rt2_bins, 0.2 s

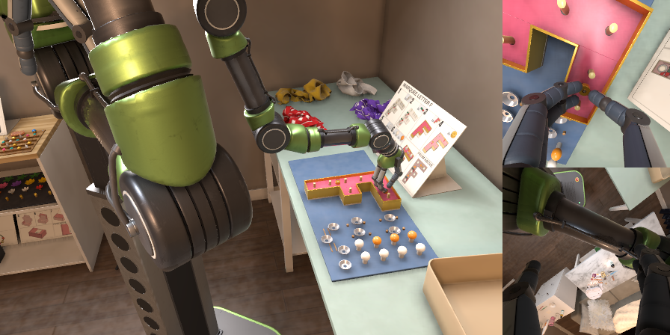R 235 -342 1600, 0 0 -100, 100 0 0, 126, tips 0 -75 146, 12 74 147, -12 74 147. L 472 537 870, -1 -2 -100, 65 76 -3, 10, tips 0 12 143, 12 -14 145, -12 -17 147. Base. Camera 625 -626 1736, -42 71 -56, 89 45 -9

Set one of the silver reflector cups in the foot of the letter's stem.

0 128 128 128 128 128 128 0 128 128 128 128 128 128 128 128 128 128 128 141 128 128 128 253 128 136 131 128 123 130 128 122 130 128 128 128
